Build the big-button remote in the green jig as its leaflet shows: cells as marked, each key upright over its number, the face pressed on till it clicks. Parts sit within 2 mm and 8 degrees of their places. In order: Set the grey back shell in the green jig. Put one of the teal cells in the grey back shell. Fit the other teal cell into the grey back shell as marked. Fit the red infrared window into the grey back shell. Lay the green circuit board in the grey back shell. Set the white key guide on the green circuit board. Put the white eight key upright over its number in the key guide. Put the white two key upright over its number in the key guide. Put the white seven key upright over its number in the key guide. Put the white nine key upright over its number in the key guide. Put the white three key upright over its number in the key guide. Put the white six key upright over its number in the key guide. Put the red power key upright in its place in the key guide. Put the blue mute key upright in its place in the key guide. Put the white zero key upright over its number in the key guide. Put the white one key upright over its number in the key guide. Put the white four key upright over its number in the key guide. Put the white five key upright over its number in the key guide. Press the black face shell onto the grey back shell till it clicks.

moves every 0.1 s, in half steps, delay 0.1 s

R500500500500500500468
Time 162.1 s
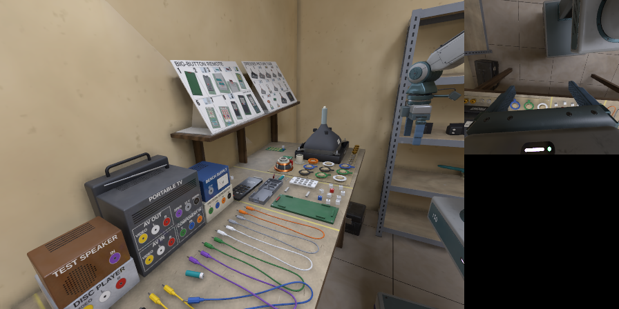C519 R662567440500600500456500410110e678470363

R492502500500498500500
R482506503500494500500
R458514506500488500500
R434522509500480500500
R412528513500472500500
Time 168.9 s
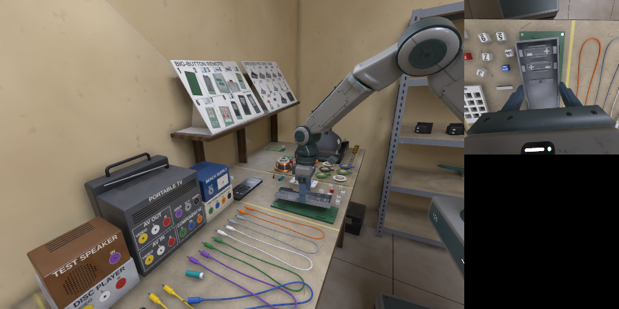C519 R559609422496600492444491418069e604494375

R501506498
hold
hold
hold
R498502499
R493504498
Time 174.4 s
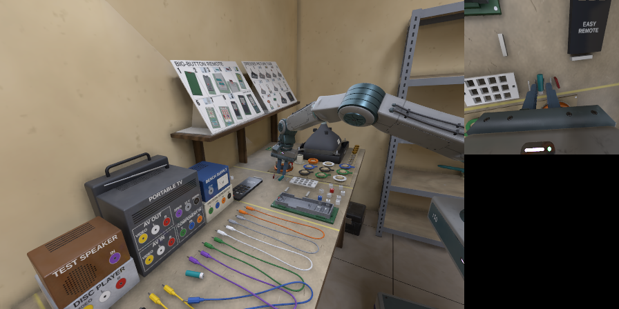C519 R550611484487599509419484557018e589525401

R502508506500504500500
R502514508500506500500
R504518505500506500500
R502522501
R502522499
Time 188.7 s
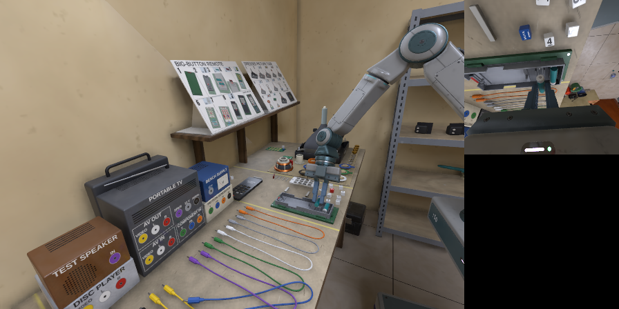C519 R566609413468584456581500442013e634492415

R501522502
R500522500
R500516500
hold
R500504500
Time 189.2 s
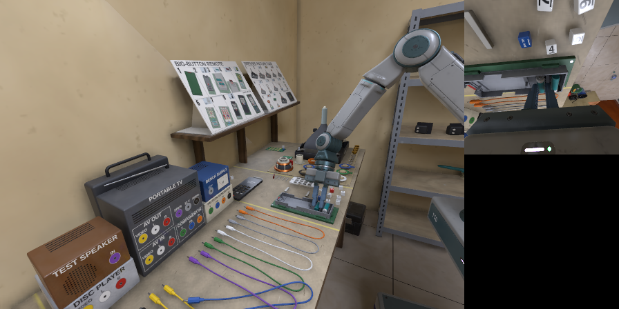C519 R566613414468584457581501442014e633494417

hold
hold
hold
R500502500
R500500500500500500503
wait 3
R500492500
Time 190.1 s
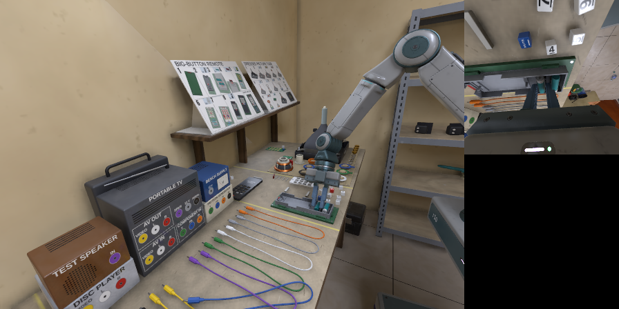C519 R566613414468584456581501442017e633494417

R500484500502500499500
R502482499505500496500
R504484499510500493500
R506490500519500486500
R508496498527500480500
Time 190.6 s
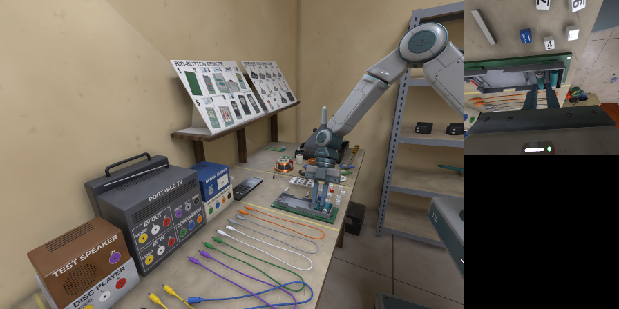C519 R567610414473589463581501442017e632490411

R508500498531500479500
R508500500533500478500
R511500501533500478500
R510502499533500476500
R510502499529500479500
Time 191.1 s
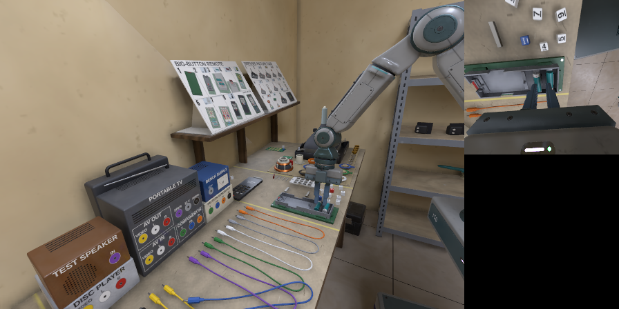C519 R569610413491599488581501442017e624485393

R508502500526500482500
R504506501516500489500
R502512499
R501518502
R502522499
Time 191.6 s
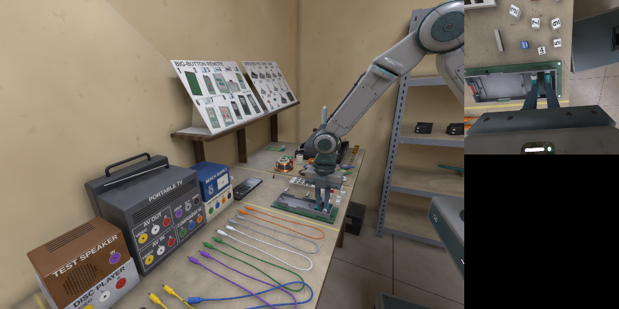C519 R570611413499600500581501442016e620485386

R500524500
R500530500
R502526499499500498500
R502526499
hold
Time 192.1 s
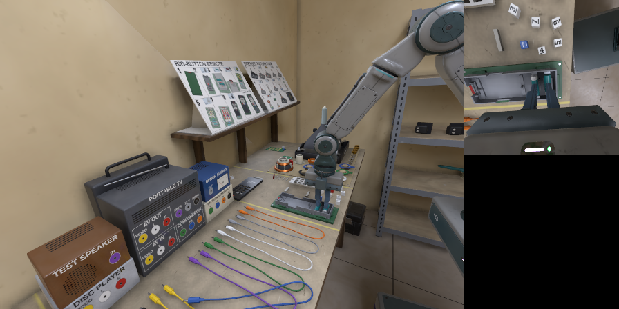C519 R570612413499600501581502442016e619485386

hold
R502528499
R502532499
R502534499
R502536501
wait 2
R502540499
R502542499
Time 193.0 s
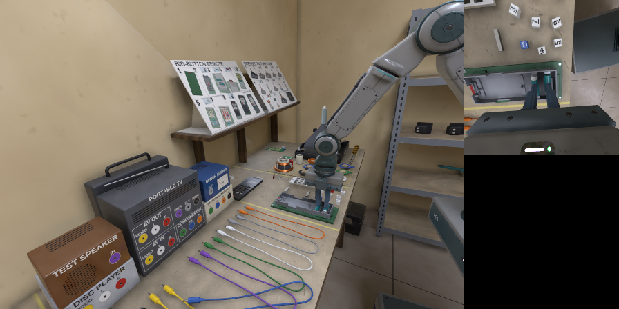C519 R570612413498600502581503442016e619485386

R502546499
R502548499
hold
R495504504499500498500
hold
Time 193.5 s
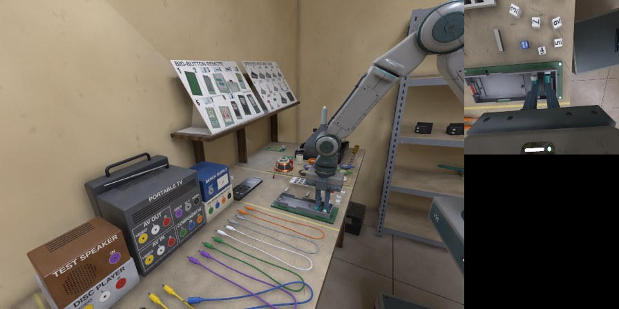C519 R570612413499600503582503442016e619485385

R497504503498500501500
hold
hold
hold
R500500500
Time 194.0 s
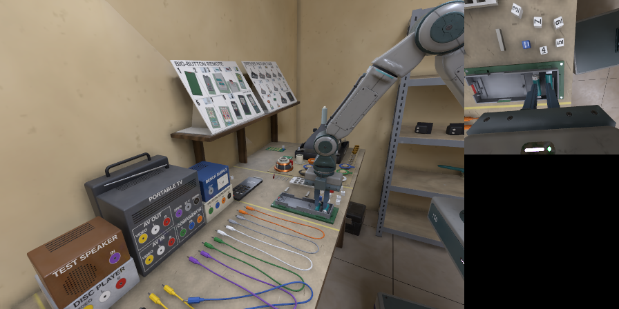C519 R569612414498600503582503442017e619485385

R497496503
R491496507496498499500
R488500510495498497500
R491510507495498497500
R495516504
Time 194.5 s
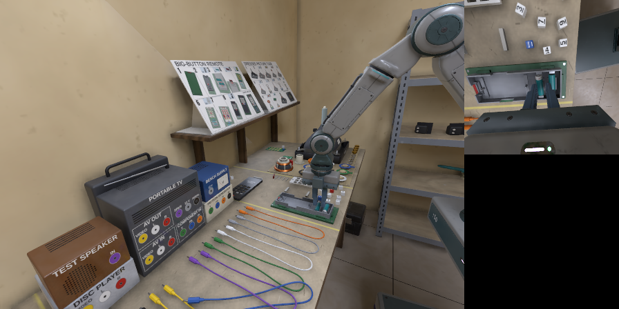C519 R568612415500600500582500443017e618487388

R500518500
R500514500
R500508500
R500504500
hold
hold
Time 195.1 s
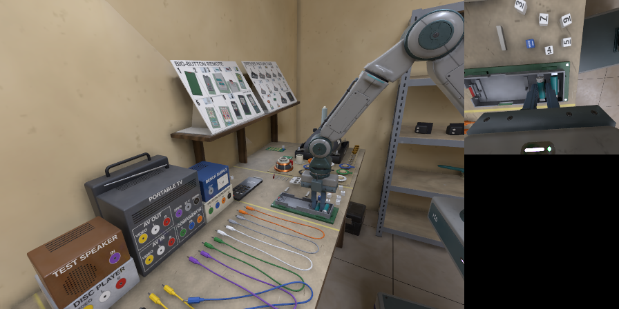C519 R567615415500600500582500443016e616488389

R500504500500500500496
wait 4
R499502498
R498502499
hold
R499502498500500500503
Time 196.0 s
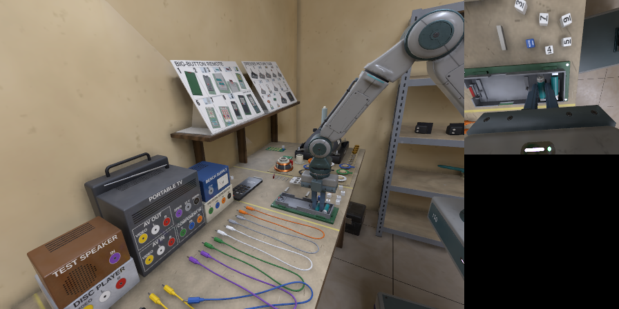C519 R567615415500600500582500443013e616488389

hold
hold
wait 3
R500502500500500500494
hold
hold
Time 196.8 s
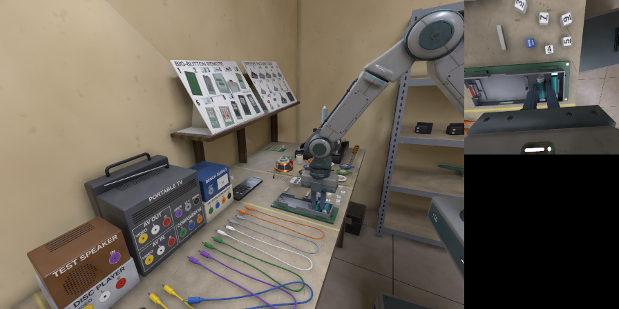C519 R567615415500600500582500443013e616488388

hold
hold
R499498498
hold
R498498499
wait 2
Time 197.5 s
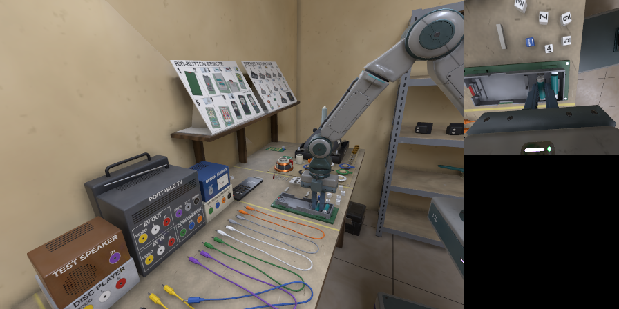C519 R567615415500600500582500443013e616488388

hold
R501500498490502507500
R501500498481502514504
R500500500482502511500
R500500500
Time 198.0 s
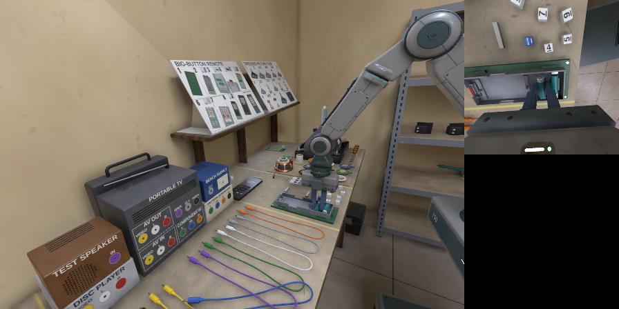C519 R567615415493599491582500442017e620488394

hold
hold
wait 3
R500492500
R500486500
R502478499
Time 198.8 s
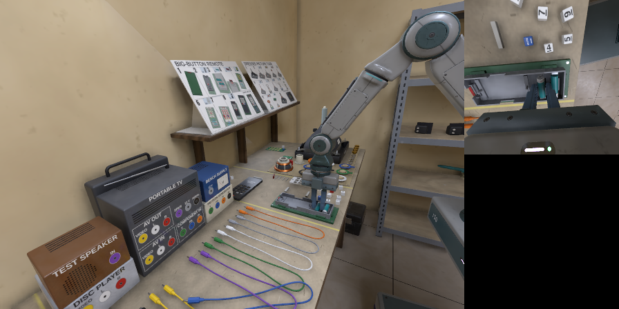C519 R567614414494599491582500442017e621487394

R504478499504500499500
R511486495511500495500
R516496491516500489500
R514504492514500490500
R509510495509500493500
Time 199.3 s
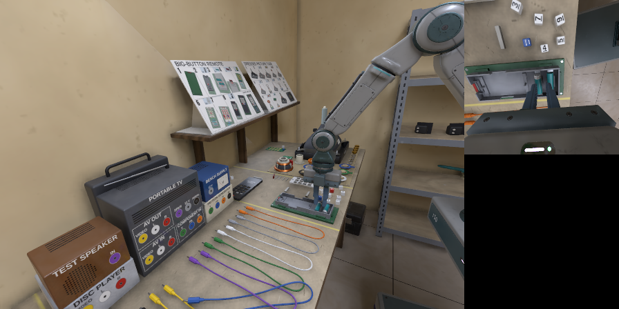C519 R569610413498600498582500442017e621485387

R506518498
R502520499
R502520499
R502522499
R502522499
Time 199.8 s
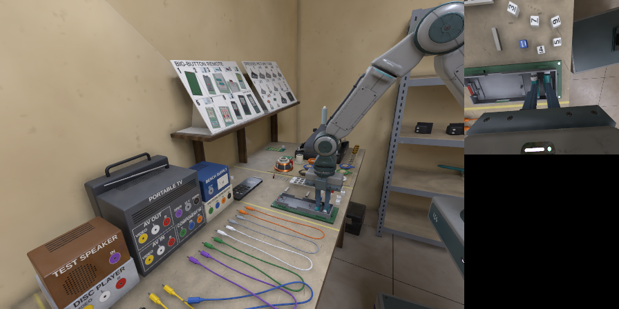C519 R570613413499600501582501442017e619486387

hold
hold
R500502500
R501486502
R498480507500504500500
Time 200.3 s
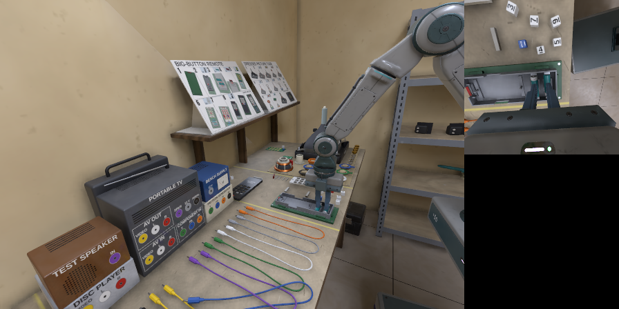C519 R570613413500600500582500442017e619486387

R495480518500510500500
R484490544500522500500
R475496572500534500518
R467500595500544500500
R463500604500550500500
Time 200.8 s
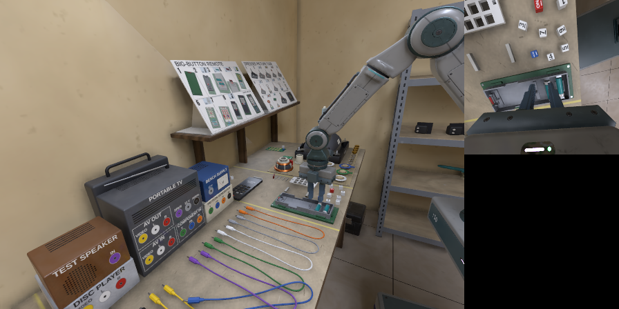C519 R566610425500600500567500426035e617488391

R461502611500552500500
R461500611500554500500
R461502611500554500500
R461502611500554500500
R462502613500552500500e461566545
